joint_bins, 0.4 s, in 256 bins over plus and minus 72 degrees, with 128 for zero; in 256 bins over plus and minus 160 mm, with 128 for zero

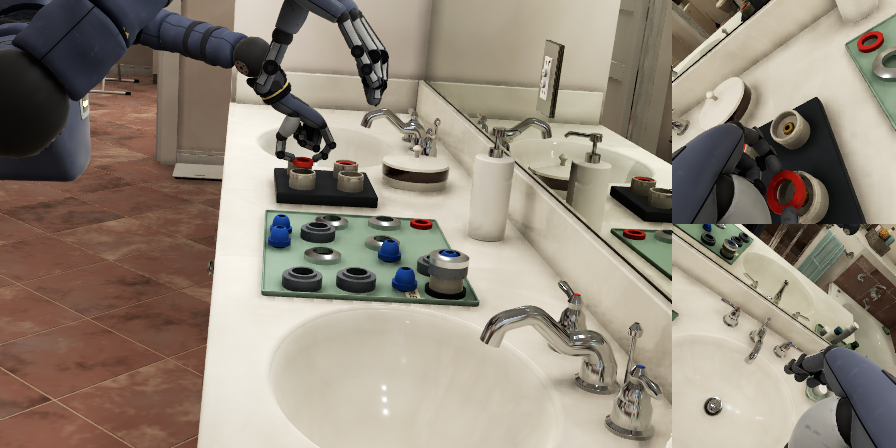R joints 88 88 -42 119 -92 102 -141, 391 -420 335, 0 0 -100, 98 -20 0, 96, tips 15 -12 123, 21 106 124, 4 106 125, -13 107 122, -28 104 102. L joints 78 73 -86 120 51 -65 63, 512 317 69, 0 0 -100, -99 -12 0, 21, tips 17 -22 107, 17 -70 108, 6 -45 63, -10 -42 56, -22 -42 51. Torso joints 710. Base. Camera 202 -1426 497, 20 93 -29, 98 -19 8

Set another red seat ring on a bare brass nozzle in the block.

128 128 128 128 128 128 128 255 128 128 128 128 128 128 128 128 128 128 128 128 128 128 128 125 127 127 127 125 130 130 15 128 128 128 128 128 128 128 128 128 128 128 128 128 128 128 128 128 128 128
